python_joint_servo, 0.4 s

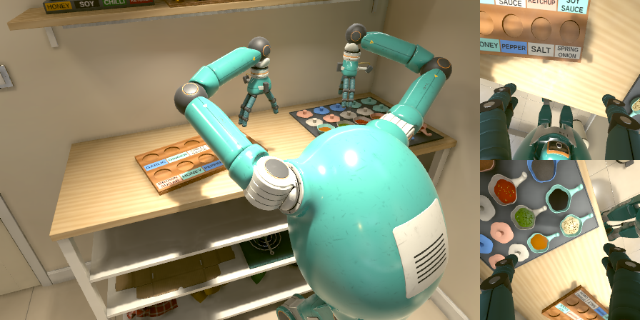R joints 43 111 12 111 -58 106 78, 369 -374 1065, 0 7 -100, -76 64 5, 126, tips 0 -75 146, 12 74 147, -12 74 147. L joints 134 42 -68 91 -67 103 -7, 440 -12 1069, 0 0 -100, 0 -100 0, 126, tips 0 75 145, 12 -74 147, -12 -74 147. Torso joints 391. Base. Camera -391 619 1578, 70 -45 -56, -57 -82 -4
right.servo_j([0.745, 1.929, 0.212, 1.934, -1.005, 1.846, 1.363])
right.gripper.move(0.126)
right.move_thumb(0.000, -0.075, 0.146)
right.move_index(0.012, 0.074, 0.147)
right.move_middle(-0.012, 0.074, 0.147)
left.servo_j([2.337, 0.726, -1.192, 1.589, -1.176, 1.789, -0.114])
left.gripper.move(0.126)
left.move_thumb(0.000, 0.075, 0.145)
left.move_index(0.012, -0.074, 0.147)
left.move_middle(-0.012, -0.074, 0.147)
torso.move(0.391)
base.move(0.000, 0.000, 0.000)

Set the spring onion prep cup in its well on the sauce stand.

right.servo_j([1.046, 1.973, -0.254, 1.872, -1.064, 1.736, 0.804])
left.servo_j([2.337, 0.725, -1.192, 1.588, -1.176, 1.790, -0.114])
